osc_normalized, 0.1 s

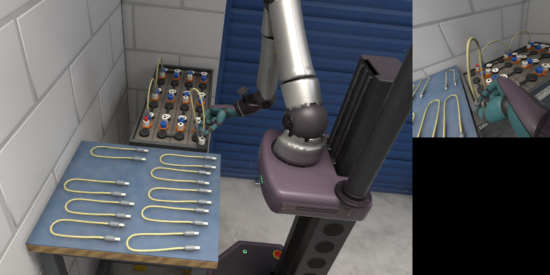R 323 -214 69, 50 56 -66, 74 -67 -1, 3, tips 15 35 124, 16 59 125, 6 45 63, -10 43 56, -22 42 51. Base. Camera 331 764 792, -1 -79 -61, -99 -5 9

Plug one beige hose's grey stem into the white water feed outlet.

[0.002, 0.002, -0.012, 0.000, 0.000, 0.000, 1.00, 0.000, 0.000, 0.000, 0.000, 0.000, 0.000, 0.000, 0.000, 0.000, 0.000, 0.000, 0.000, 0.000, 0.000, 0.000, 0.000, 0.000, 0.000]
